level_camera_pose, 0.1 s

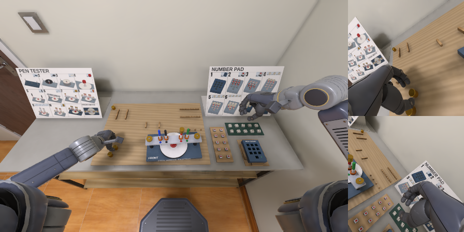R 293 415 331, 0 100 0, -38 0 93, 18, tips 15 30 124, 24 64 125, 6 63 126, -10 41 66, -22 39 59. L -311 620 302, 0 100 0, 25 0 -97, 34, tips 15 -22 124, 24 -71 125, 7 -71 125, -10 -40 66, -22 -39 60. Base. Head 0 52. Camera 675, 0 79 62, 100 0 0
R573604333500600500462500593018t500500500i500500500m500500500r500500500l500500500 L422655325500600500525500403034t500500500i500500500m500500500r500500500l500500500 B500500500 E500500

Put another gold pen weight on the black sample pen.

Rm500499500r500500499l500500499 L422655326500600500525500403033i500499500l500500499
